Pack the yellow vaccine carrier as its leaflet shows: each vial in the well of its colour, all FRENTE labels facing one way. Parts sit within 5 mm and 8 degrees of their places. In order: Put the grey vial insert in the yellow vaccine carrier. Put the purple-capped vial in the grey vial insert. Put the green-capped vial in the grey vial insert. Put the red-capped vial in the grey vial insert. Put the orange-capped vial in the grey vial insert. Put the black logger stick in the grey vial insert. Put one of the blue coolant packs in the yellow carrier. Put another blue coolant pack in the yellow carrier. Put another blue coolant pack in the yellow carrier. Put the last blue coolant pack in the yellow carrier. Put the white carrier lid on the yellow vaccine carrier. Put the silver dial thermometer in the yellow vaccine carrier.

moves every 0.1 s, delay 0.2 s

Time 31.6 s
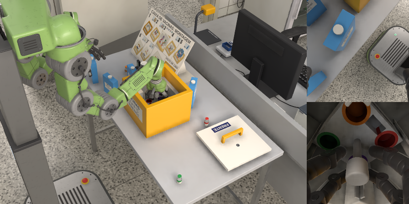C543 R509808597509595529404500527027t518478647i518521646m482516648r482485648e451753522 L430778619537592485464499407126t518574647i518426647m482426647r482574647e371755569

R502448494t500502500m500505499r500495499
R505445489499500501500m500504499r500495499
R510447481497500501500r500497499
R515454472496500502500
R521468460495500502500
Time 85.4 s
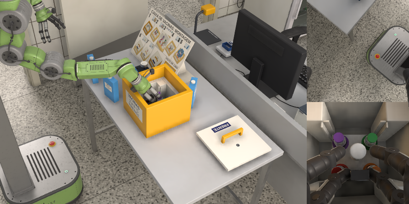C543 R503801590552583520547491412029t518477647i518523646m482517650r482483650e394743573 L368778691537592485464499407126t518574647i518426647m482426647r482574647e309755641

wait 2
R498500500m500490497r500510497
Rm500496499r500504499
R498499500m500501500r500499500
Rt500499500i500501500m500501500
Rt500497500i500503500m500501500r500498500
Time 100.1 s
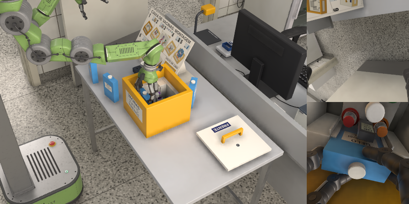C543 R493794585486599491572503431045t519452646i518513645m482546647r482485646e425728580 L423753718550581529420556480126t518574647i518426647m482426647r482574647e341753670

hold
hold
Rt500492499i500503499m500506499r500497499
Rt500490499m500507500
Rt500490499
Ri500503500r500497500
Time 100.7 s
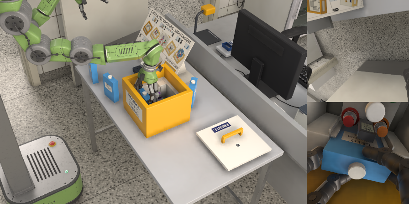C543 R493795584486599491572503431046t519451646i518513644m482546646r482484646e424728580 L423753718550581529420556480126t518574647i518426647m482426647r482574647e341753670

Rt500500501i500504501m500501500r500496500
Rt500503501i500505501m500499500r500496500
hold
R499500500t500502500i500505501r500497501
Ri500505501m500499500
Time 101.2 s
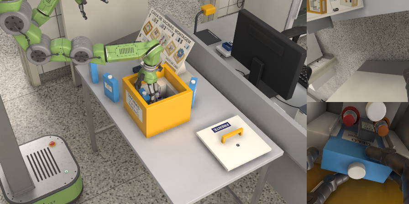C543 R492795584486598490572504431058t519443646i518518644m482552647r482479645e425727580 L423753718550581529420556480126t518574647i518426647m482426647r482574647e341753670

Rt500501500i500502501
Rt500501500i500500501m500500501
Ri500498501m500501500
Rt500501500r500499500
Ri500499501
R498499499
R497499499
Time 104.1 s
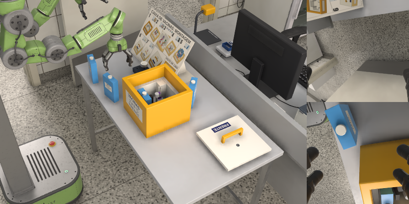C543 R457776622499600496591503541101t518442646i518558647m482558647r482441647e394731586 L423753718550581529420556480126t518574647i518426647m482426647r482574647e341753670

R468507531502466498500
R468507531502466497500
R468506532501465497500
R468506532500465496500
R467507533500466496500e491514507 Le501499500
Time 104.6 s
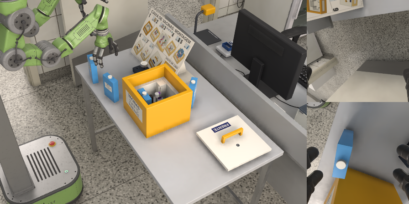C543 R442780639505600500550497586101t518442646i518558647m482558647r482441647e385738587 L423753718550581529420556480126t518574647i518426647m482426647r482574647e341753671

R464509535500467496500e492514508 Le500498500
R463511536500473497500
R465515535500481498500
R473520527500489499500
R485521514500495500500
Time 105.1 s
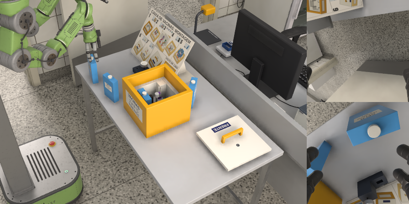C543 R425785657511599503497497600101t518442646i518558647m482558647r482441647e380744591 L423753718550582529420556480126t518574647i518426647m482426647r482574647e341753670

R495516504
R499508500
hold
hold
hold
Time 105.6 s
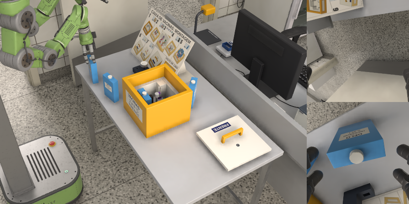C543 R419793663511599504490497599101t518442646i518558647m482558647r482441647e379747593 L423753718550581529420556480126t518574647i518426647m482426647r482574647e341753670

hold
hold
R500500498
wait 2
R500499499
hold
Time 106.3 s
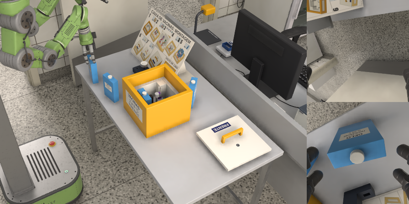C543 R419793663511599504490497599101t518442646i518558647m482558647r482441647e379747593 L423753718550581529420556480126t518574647i518426647m482426647r482574647e341753670

Rt500503501i500498500m500497500r500503500e500495499 Le495495498
R500504499t500508501i500493500m500492500r500509500
R500509499t500511500i500489500m500488500r500512500
R500514499500500499500t500509500i500489500m500488500r500512500
R500515499t500506500i500489500m500488500r500512500
R500514499t500504500i500489500m500488500r500512500
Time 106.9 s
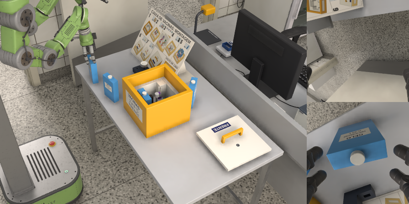C543 R420794663511599504490497600087t518449647i518552647m482551647r482448647e379746593 L423753718550581529420556480126t518574647i518426647m482426647r482574647e340751670

R499512499t500504500i500501500m500488500r500512500
R498511498t500506500m500488500
Rt500508500m500488500r500501501
Rt500511500i500499500m500488500
Rt500512500i500499500m500488500
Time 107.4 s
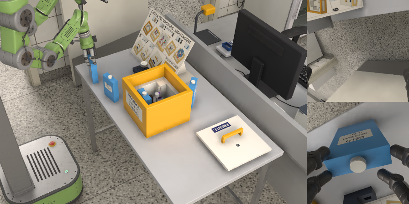C543 R420798663513599503491498600076t518458647i518550647m482533647r482456645e378748592 L422753718550581529420557480126t518574647i518426647m482426647r482574647e340751670

R500500500t500512500m500488500r500501500
Rt500513500m500495500r500501500
Rt500513500m500494500r500501500
Rt500507499i500498500m500498499r500502500
Rt500502498i500492500m500492497r500508500
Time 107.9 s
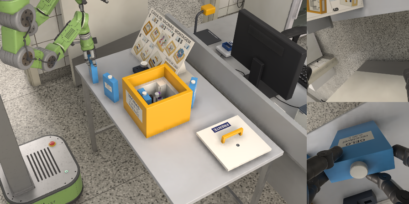C543 R420801663512599504490498600059t518475647i518551646m482518647r482452646e378748592 L423753718550581529420556480126t518574647i518426647m482426647r482574647e340751670

Rt500504497i500485500m500487495r500515500
Rt500507497i500482500m500484494r500518499
hold
hold
Ri500484499
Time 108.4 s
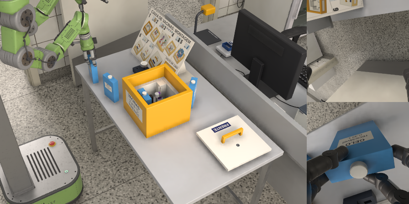C543 R420801663512599504490497600052t519481646i518549646m482513646r482454646e378748592 L423753718550581529420556480126t518574647i518426647m482426647r482574647e340751670

R499498499
R500492499
R501483499501500499500
R504468497507499497500
R506456493512498495500
R511449487513494493500
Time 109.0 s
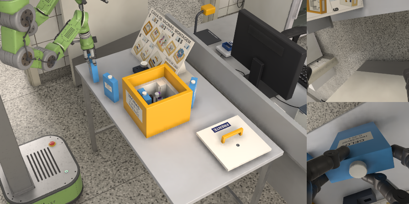C543 R420798663512599504490497599049t519483645i518548647m482511645r482453647e378748592 L423753718550581529420556480126t518574647i518426647m482426647r482574647e340751670

R517449483509489493500
R524453480502483493500
R530457479497479493500
R534462476493476493500
R537465474492475493500
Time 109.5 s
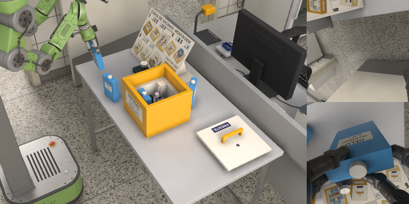C543 R427775657520595522474483595048t519483645i518548647m482511645r482453647e376745584 L423753718550581529420556480126t518574647i518426647m482426647r482574647e340751670

R538470472491474493500
R540472470491474492500
R541475469491475492500e522487505
R541476469491475493500
R541477470490475493500
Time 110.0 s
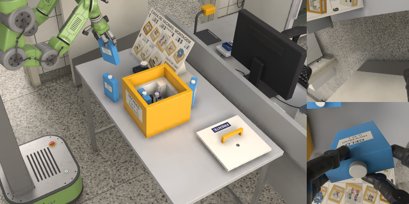C543 R446758643522596519434500575048t519483645i518548647m482511645r482453647e384739587 L423753718550581529420556480126t518574647i518426647m482426647r482574647e340751670

R541477470490475493500
R541477469490475493500
R541477469491475493500
R541477469491475494500
R541478469491475494500
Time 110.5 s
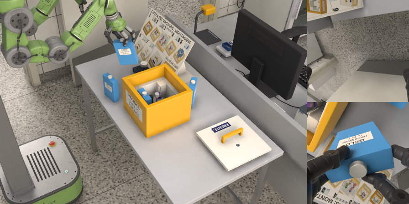C543 R468747627525596514409518537048t519483645i518548647m482511645r482453647e398732588 L423753718550581529420556480126t518574647i518426647m482426647r482574647e340751670

R542485468491476494500
R541496469491478495500
R531516477492482499500
R519536486494486505500
R508547494495492511500
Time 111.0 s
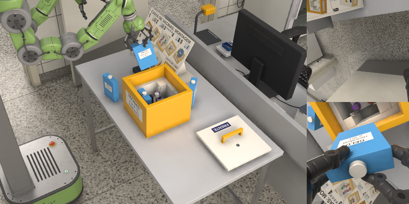C543 R490740611527596510404528492048t519483645i518548647m482511645r482453647e415727586 L423753718550581529420556480126t518574647i518426647m482426647r482574647e340751670

R502545499496497513500
R499535502497500509500
R497524502
R497511501
hold
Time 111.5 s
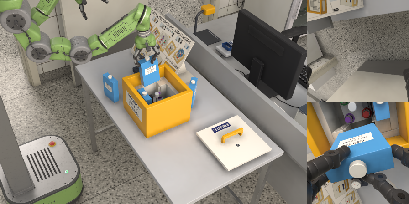C543 R496761607509599505403510477048t519483645i518548647m482511645r482453647e422731586 L423753718550581529420556480126t518574647i518426647m482426647r482574647e340751670

hold
hold
hold
hold
hold
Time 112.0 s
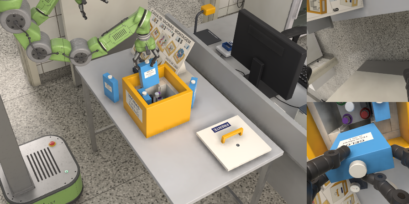C543 R495764607510599505403510477048t519483645i518548647m482511645r482453647e421734586 L423753718550581529420556480126t518574647i518426647m482426647r482574647e340751670

R498497501
hold
hold
hold
R497498500500500499500
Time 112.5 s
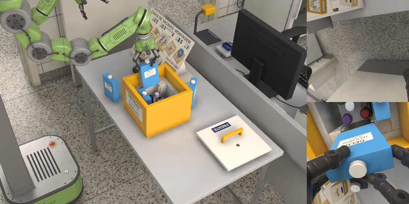C543 R495764608510599505403510477048t519483645i518548647m482510645r482453647e421734586 L423753718550581529420556480126t518574647i518426647m482426647r482574647e340751670

R496499500499500498500
R497501500
R498502500e498502500
R498503501500501499500e499501500
R498503500e499502500
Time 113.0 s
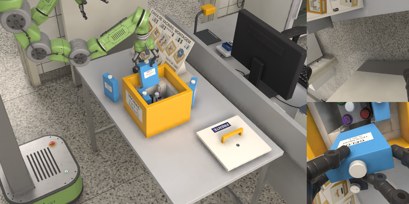C543 R495765607511599504403512477048t519483645i518548647m482511645r482453647e420735586 L423753718550581529420556480126t518574647i518426647m482426647r482574647e340751670

R495503501e498503500
R493502501e497503500
R494502501e497502500
R497503500e500502500
R501506500500499502500e504499500
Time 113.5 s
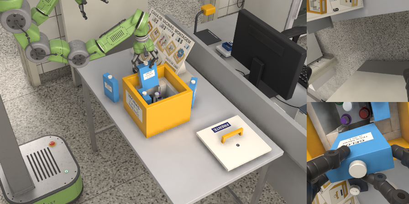C543 R494767608512599504403512478048t519483645i518548647m482510645r482453647e418737586 L423753718550581529420556480126t518574647i518426647m482426647r482574647e340751669

R504508499501499503500
R507510498501500505500
R508514497501500507500
R509516498501500507500
R508519498502500507500
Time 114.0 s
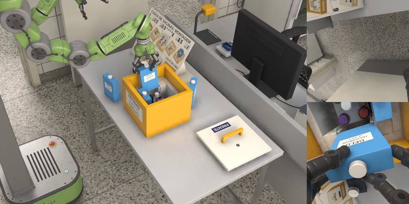C543 R495772608508600505403509477048t519483645i518547647m482510645r482453647e420736586 L423753718550581529420556480126t518574647i518426647m482426647r482574647e340751670

R505522498503500505500
R501523498504500503500
R499523499505500502500
R498521499505500502500
R499518500505500502500
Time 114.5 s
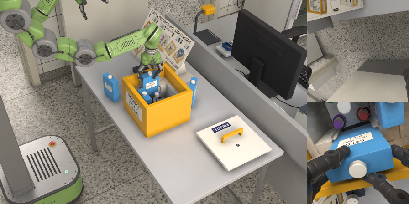C543 R499783607496600509403499477048t519483645i518547647m482510645r482453647e426735585 L423753718550581529420556480126t518574647i518426647m482426647r482574647e340751669

R499515500504500502500
R499510500
R498507500
R498503501
R498501501
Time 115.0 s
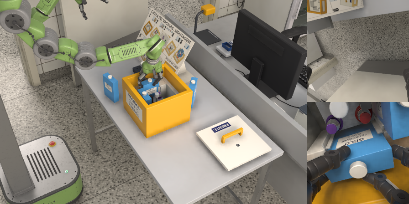C543 R499793607493598516403496477048t519484645i518548647m482511645r482453647e427737583 L423753718550581529420556480126t518574647i518426647m482426647r482574647e340751669

R498499500
R498499500
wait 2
Rt500495500i500507500m500503500r500493500
Rt500496499
Rt500496499
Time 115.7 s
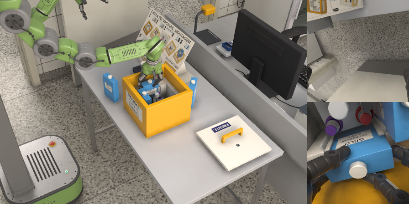C543 R499795607493599516403497477047t519484645i518547647m482511645r482453647e427737583 L423753718550581529420556480126t518574647i518426647m482426647r482574647e340751670

Rt500495499i500506499m500503499
Rt499493500i500502500r500499500
Rt499491501m500503499r500501500
R499500500t499491502i500499500m500503500
Rt500497501m500504500
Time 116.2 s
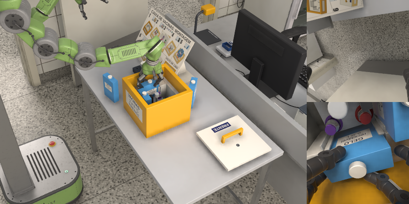C543 R499795607493598516403497477061t519478643i518555646m482514645r482447647e427737583 L423753718550581529420556480126t518574647i518426647m482426647r482574647e340751670

Rt501501501i500499500m500505501r500501500
Rt501503500m500503501
Rt500500501m500501501
hold
R498498500t499498501m500499501 L499500499t500497500i500503500m500503500r500497500
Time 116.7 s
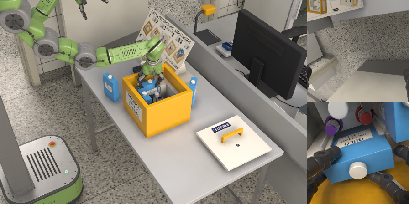C543 R499795607493598516403497477067t519472645i518555646m482520645r482448647e427737583 L423753718550581529420556480126t518574647i518426647m482426647r482574647e340751670

R498492500 L501502492501502500500t500492500i500509500m500508500r500491500
R499485499m500500501r500499500 L503505484502504501500t500488500i500512500m500512500r500488500
R500474497500500498500t500499500 L506509473505511505500t500490500i500511500m500511500r500489500
R501467494500501495500 L508512465508519509500t500495501i500503501m500503501r500497501
R501466489499505486500 L509511465511526510500t500490502i500519502m500519502r500481502
R502470484499509478500 L507509470512529510500t500502500i500502500m500503500r500498500
